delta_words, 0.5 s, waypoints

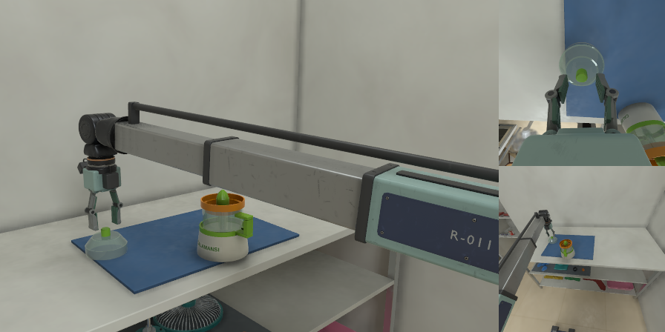R -348 357 999, 0 100 0, 65 0 76, 49. Base. Camera 446, 0 21 98, 100 -1 0

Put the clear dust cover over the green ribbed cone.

R down 19 B500500500
